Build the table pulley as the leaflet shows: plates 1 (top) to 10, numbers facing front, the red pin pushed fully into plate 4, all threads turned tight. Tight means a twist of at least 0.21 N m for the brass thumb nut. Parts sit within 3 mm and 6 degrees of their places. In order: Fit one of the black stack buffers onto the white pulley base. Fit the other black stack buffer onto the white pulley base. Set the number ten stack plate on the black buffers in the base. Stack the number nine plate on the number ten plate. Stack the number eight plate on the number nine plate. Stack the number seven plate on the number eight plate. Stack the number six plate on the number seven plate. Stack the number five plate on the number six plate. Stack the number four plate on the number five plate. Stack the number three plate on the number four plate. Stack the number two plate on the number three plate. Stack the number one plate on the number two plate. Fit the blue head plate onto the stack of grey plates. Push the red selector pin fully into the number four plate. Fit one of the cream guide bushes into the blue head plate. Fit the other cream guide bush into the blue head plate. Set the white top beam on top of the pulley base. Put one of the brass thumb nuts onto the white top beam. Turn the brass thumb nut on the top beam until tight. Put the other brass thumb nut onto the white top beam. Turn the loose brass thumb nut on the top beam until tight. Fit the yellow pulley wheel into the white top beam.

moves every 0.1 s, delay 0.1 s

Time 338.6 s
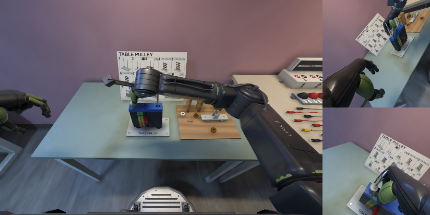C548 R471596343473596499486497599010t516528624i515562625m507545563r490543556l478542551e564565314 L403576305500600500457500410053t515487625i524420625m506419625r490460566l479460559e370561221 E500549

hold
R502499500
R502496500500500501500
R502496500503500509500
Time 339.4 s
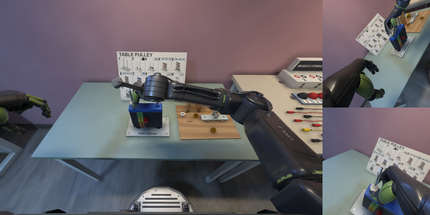C548 R470596343457590502487491599010t515528624i515561625m507545563r490543556l478542551e570572312 L402576305500600500457500410053t515487625i524420625m506419625r490460566l479460559e369561221 E500549

R500504501
hold
hold
hold
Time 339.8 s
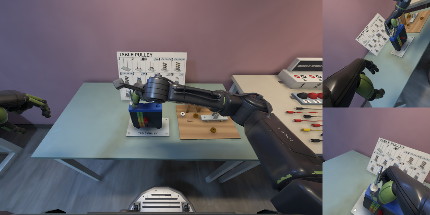C548 R470596343457590502487491599010t515528624i515561625m507545563r490543556l478542551e570572312 L402576305500600500457500410053t515487625i524420625m506419625r490460566l479460559e370561221 E500549

R501499500
R501495500501500499500
R501495501502500495500
R501496501503500491500e489483506
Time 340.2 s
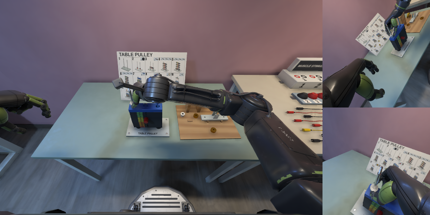C548 R471596343460592503486491599010t515528624i515561625m507545563r490543556l478542551e569571312 L402576305500600500457500410053t515487625i524420625m506419625r490460566l479460559e370561221 E500549

R501498501503501493500e491489504
R501501501i502485494
R502502501
R502503501500500500500
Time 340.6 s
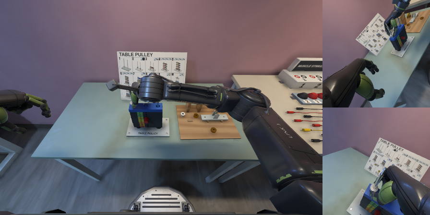C548 R471596343466594506486489598010t515527624i515561625m507545563r490543556l478542551e568568314 L403576305500600500457500410053t515487625i524420625m506419625r490460566l479460559e370561221 E500549

R502503501
hold
hold
L506501506499499497500t500512500i500488500m500488500
R502501501499500500500 L512504514497498493500t500514500i500486500m500486500
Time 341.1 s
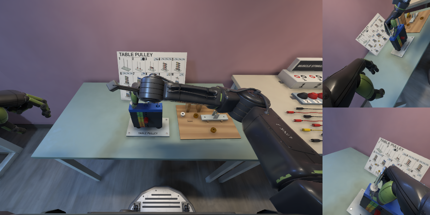C548 R471596343466594505486489598010t516528624i515561625m507545563r490543556l478542551e568568314 L403577306502600500458500409057t515489625i524418625m506417625r490460566l479460559e370561222 E500549

R501501501497500500500 L520508526495497486500
R501500501497500501500 L528511537494496480500
R502500501497500501500 L533514543493495477500m500499500
R502500501496500501500 L535515544493494475500
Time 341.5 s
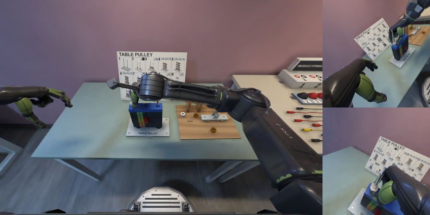C548 R471596343465594501486493599010t516528624i515561625m507545563r490543556l478542551e568568313 L415581320528596491463502407081t515501625i524406625m506406625r490460566l479460559e368554234 E500549

R501499500496500501500 L535516540494492475500
R501498500497500501500 L534516533495490475500
R501498499498500501500 L531515524497487476500
R501498499498500500500 L530515518499484476500
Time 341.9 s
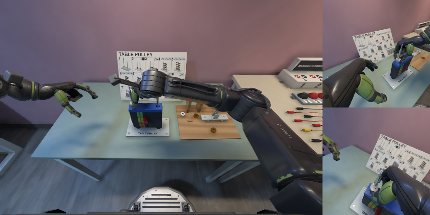C548 R471596343464593497486498599010t515528624i515561625m507545563r490543556l478542551e568568313 L429587333558581489475505403081t515501624i524406625m506406625r490460566l479460559e368551244 E500549

L530514513500483477500
L529514511501483478500
L524511508501487482500
L519509506500491488500
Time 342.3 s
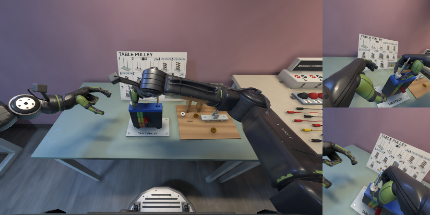C548 R471596343464593496486499599010t515528624i515561625m507545563r490543556l478542551e567568313 L442593340582557505500509400081t515501624i524406625m506406625r490460566l479460559e368552248 E500549

L516506505500492491500
L517507504500493491500
L520509504499494493500
L524509504499496495500
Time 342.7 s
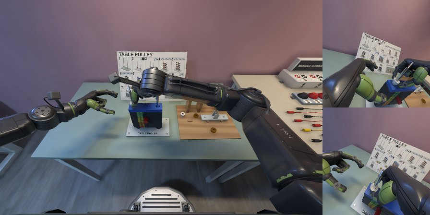C548 R471596342464593496486499599010t515528624i515561625m507545563r490543556l478542551e567568313 L449596343588545514512508401081t515501624i524406625m506406625r490460566l479460559e369556252 E500549

L520505503500498497500
L513503501
L507500500
hold
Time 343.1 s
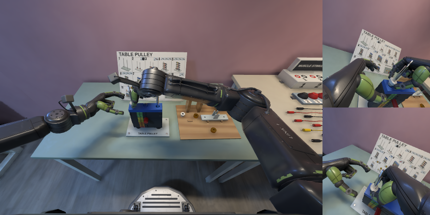C548 R471596342464593496486499599010t515528624i515561625m507545563r490543556l478542551e567568313 L456599345589541517515507401081t515501624i524406625m506406625r490460566l479460559e371560257 E500549

hold
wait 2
L505501500
Rt502518495i503484495 L509503500
L512504501
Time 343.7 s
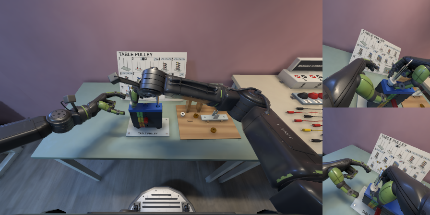C548 R471596342464593496486499599010t515528624i515561625m507545563r490543556l478542551e567568313 L458600345589541517515507401081t515501624i524406625m506406625r490460566l479460559e371561259 E500549

L513503502
R501500499 L512502502e504500512
L509501502e503498510
R501501499 L506500502e502498507
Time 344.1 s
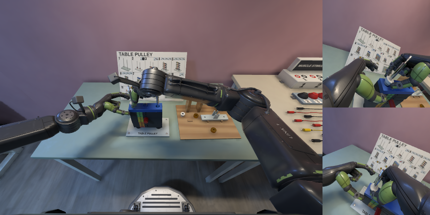C548 R471596342464593496486499599010t515529624i516562625m507545563r490543556l478542551e567568313 L463601346589541517515507401081t515501624i524406625m506406625r490460566l479460559e373561264 E500549

L502499502e501500503
L501499502e500498502
L501499502e501498503
L501498502e501500502
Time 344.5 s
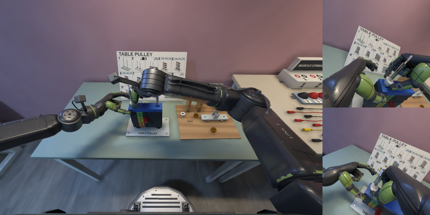C548 R471596342464593496486499599010t515529624i516562625m507545563r490543556l478542551e567568313 L463601348589541517515507401081t515501624i524406625m506406625r490460566l479460559e373561266 E500549

L501499501e501500502
L501499501t501498500e500497502
L500498502e501499502
Le500500500
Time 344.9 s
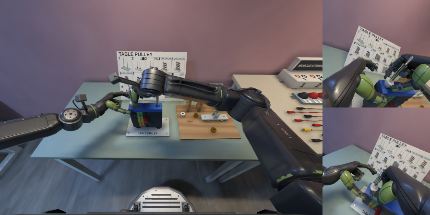C548 R471596343464593496486499599010t515529624i516562625m507545563r490543556l478542551e567568313 L463601348589542517515507401083t515503624i524406625m506406625r490460566l479460559e373560266 E500549

L501499500t501496500
R501501499 Lt501495501
hold
Lt500494501
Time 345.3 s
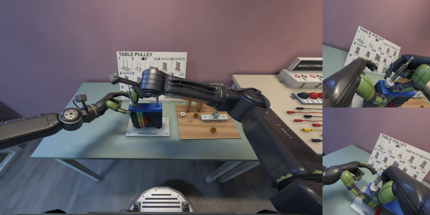C548 R470596343464593496486499599010t515529624i516562625m507545563r490543556l478542551e567568313 L463601348589542517515507401083t515503624i524406625m506406625r490460566l479460559e374560267 E500549

hold
R501500499t503517495 L501498501t501493501
hold
L501499501t501493501
L501499501
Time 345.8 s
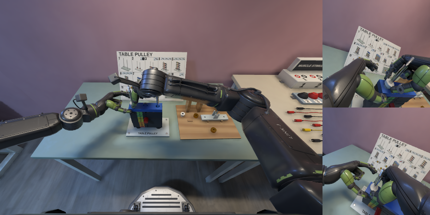C548 R471596342464593496486499599010t516529624i516562625m507545563r490543556l478542551e567568313 L463601349589542517515507401081t515501624i524406625m506406625r490460566l479460559e374560267 E500549

hold
hold
R501499499 L500498498
R501500499 L498497494
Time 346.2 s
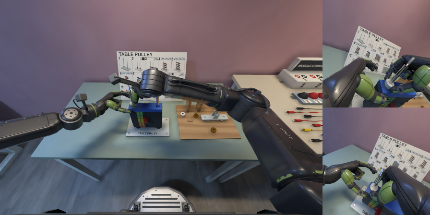C548 R471596342464593496486499599010t516529624i516562625m507545563r490543556l478542551e567568313 L463601349589542516515507401081t515501624i524406625m506406625r490460566l479460559e374560266 E500549

R501501499 L490493490
R501501499 L482489487t500496500
R501502499 L476485488501500500500t500502500
R501503499 L473484489t499504499
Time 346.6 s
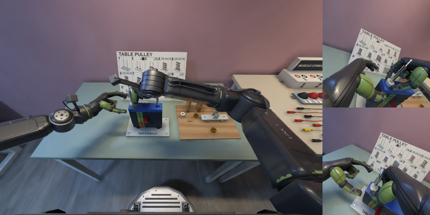C548 R471597342464593496486499599010t516529624i516562625m507545563r490543556l478542551e567569313 L456597344589541517516507401075t516496625i524406625m506406625r490460566l479460559e370558257 E500549

R501503499 L475485491t499505499
R502502499 L480488493
R501503500 L489492497
L496496499
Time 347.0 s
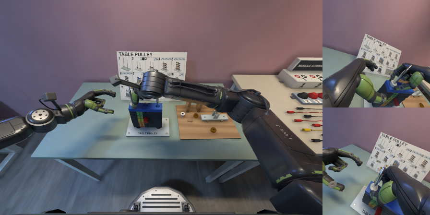C548 R471598343464593496486499599010t516529624i516562626m507545563r490543556l478542551e568569313 L447593342589542517516507402080t515501624i524406625m506406625r490460566l479460559e368558249 E500549

L501498500
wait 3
R501501499
R501500499t501512497i501487496
Rt500504499i500495499
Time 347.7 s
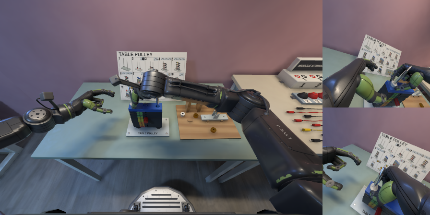C548 R471598343464593496486499599010t516529624i516562626m507545563r490543556l478542551e567569313 L446593342589542517515508401080t515501624i524406625m506406625r490460566l479460559e368558248 E500549

Rt500499500i500501500
Rt500497500i500503500
R501500499t500495500i500505500
Rt500491500i500511500m500499505r500498504l501498503
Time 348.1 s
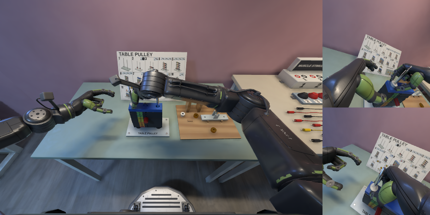C548 R471598343464593496486499599013t516526624i516564625m507545563r490543556l478542551e568569313 L446593342589542517515508401080t515501624i524406625m506406625r490460566l479460559e368558248 E500549

Rt500494500i500513500m500498507l500499503
Rt499497500i499509499m499499509r500498507l500499504
Ri499501500r500500504l500499502
Rm500501504r500500502l501497504
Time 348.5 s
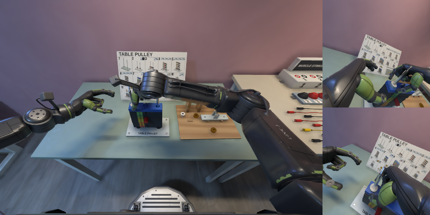C548 R471598342464593496486499599025t516520624i515576625m506543571r490541561l478541555e568570313 L446593342589542517515508401080t515501624i524406625m506406625r490460566l479460559e368558248 E500549

Rm500500502r500500502l501498503
Rm500500502l501499503
Ri500499500r500500502
Rr500500502
Rl500501501
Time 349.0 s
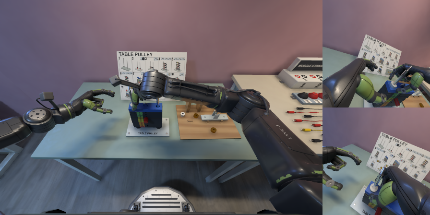C548 R471598342464593496486499599024t515520624i515574626m506543574r490541565l479539559e568570313 L446593342589542517515508401080t515501624i524406625m506406625r490460566l479460559e368558248 E500549

Rr500499501
Rr500499501 Lt500501500i499498500m500506499
Lt500505500i496494500m499526492
Lt500509500i493492500m499542474
Lt500510499i493492499m500540458
Li498494499m499525461
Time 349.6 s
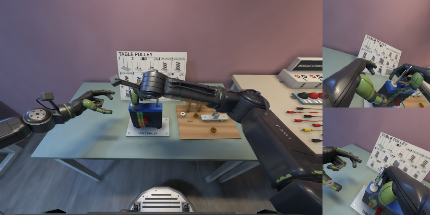C548 R471598342464593496486499599024t515520624i515574626m506543574r490540566l479539559e568570313 L446593342589542517515508401074t515508624i519399625m506440609r490460566l479460559e368558248 E500549

Li498496498m500510476
Li498498499m501502493
Lm501501495
Li499500500
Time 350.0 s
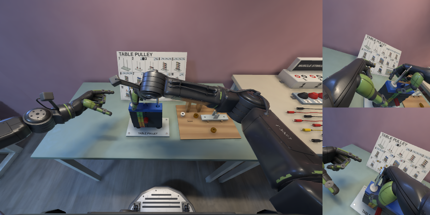C548 R471598342464593496486499599024t515520624i515574626m506543574r490540566l479539559e568570313 L446593342589542517515508401072t515512623i516394623m506456577r490460566l479460559e368558248 E500549

hold
hold
hold
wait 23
R503491499e502494501
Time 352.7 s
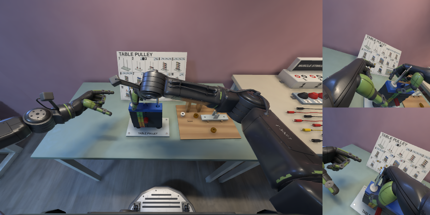C548 R471598342464593496486499599024t515520624i515574626m506543574r490540566l479539559e568570313 L446593342589542517515508401072t515512623i515394624m506457574r490460566l479460559e368558248 E500549

R506480500e505488502
R513465501e507479503
R520455502500501499500e512475502
R529452502501500497500e518473500
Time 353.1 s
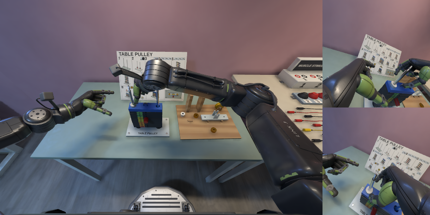C548 R476585343465594496487499599024t515520624i515574626m506543574r490540566l479539559e571561314 L446593342589542517515508401072t515512623i515394624m506457574r490460566l479460559e368558248 E500549

R538455501501499496500e524474497
R547465496500499496500e532480493
R553474490500498496500e540486487
R558480486501497496500
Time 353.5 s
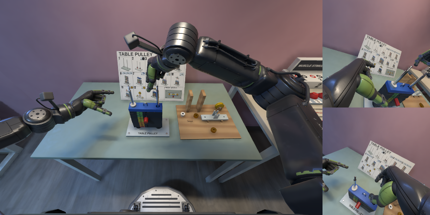C548 R495569342470595496485499599024t515520624i515574626m506543574r490540566l479539559e585553310 L446593342589542517515508401072t515512623i515394624m506457574r490460566l479460559e368558248 E500549

R559484484501496495500
R559491482500496495500
R558497480500496495500
R559502478501496495500
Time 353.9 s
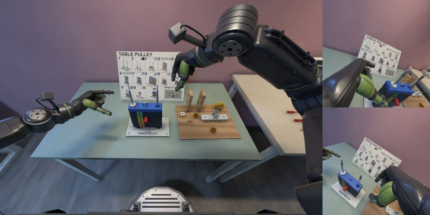C548 R520565335477597496479499598024t515520624i515574626m506543574r490540566l479539559e605552299 L446593342589542517515508401072t515512623i515394624m506457574r490460566l479460559e368558248 E500549

R559505477501495495500
R558507477501495495500
R558507477501495495500
R558507477501495495500
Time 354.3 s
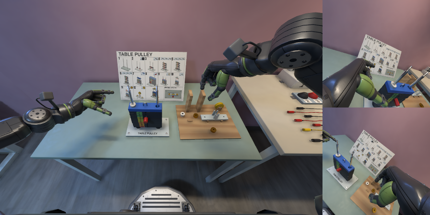C548 R545568325484599497472498596024t515520624i515574626m506543574r490540566l479539559e624555277 L446593342589542517515508401072t515512623i515394624m506457574r490460566l479460559e368558248 E500549

R558507476501496495500
R558507476501496495500
R558506477501495495500
R559506478501495495500
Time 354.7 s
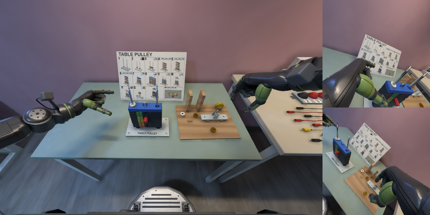C548 R567571317490600498467499594024t515520624i515574626m506543574r490540566l479539559e633553253 L446592342589542517515508401072t515512623i515394624m506457574r490460566l479460559e368558248 E500549

R558506478501496495500e498480428
R556506478501496495500e492485437
R551506480501496495500e490491450
R538505486501497496500e492497468
